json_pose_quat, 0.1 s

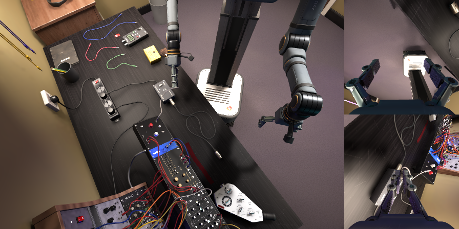R 374 -255 96, 75 19 -63, 65 -5 76, 6. L 532 216 155, 0 0 -100, 0 -100 0, 106. Camera 871 -81 920, -37 -16 -92, -25 97 -7
{"right": {"position": [0.374, -0.255, 0.096], "rotation": [0.228, 0.628, 0.649, 0.364], "gripper": 0.006}, "left": {"position": [0.532, 0.216, 0.155], "rotation": [0.001, -1.000, 0.000, 0.001], "gripper": 0.106}}

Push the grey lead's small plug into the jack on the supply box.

{"right": {"position": [0.375, -0.264, 0.099], "rotation": [0.214, 0.656, 0.585, 0.427], "gripper": 0.000}, "left": {"rotation": [0.001, -1.000, 0.000, 0.000]}}
